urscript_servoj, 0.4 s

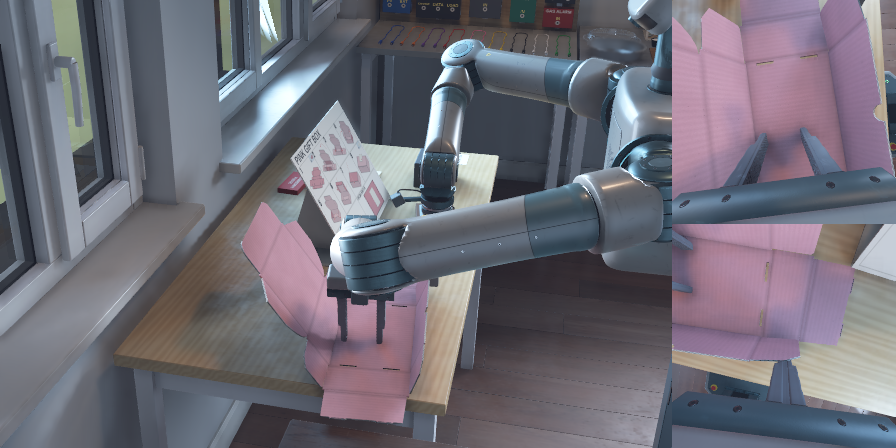R joints 88 40 -118 127 71 -68 86, 440 -182 42, -1 0 -100, 9 -100 0, 0. L joints 82 24 -109 101 78 -58 -4, 556 27 17, 2 -20 -98, -100 -10 0, 60. Torso joints 708. Base. Camera 286 1499 1000, 19 -88 -44, -98 -22 0
servoj([1.5374, 0.6945, -2.0549, 2.2189, 1.2319, -1.1907, 1.5006]) # right
rq_move(255) # right
servoj([1.4241, 0.4169, -1.9015, 1.7653, 1.3679, -1.0132, -0.0712]) # left
rq_move(136) # left
set_torso([0.708])
set_base([0.000, 0.000, 0.0000])

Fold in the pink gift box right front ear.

servoj([1.5629, 0.6121, -2.0114, 2.0273, 1.3597, -1.1750, 1.3625]) # right
servoj([1.4107, 0.4151, -1.9042, 1.7513, 1.3633, -0.9995, -0.0818]) # left
set_torso([0.706])
set_base([0.000, 0.000, -0.0002])
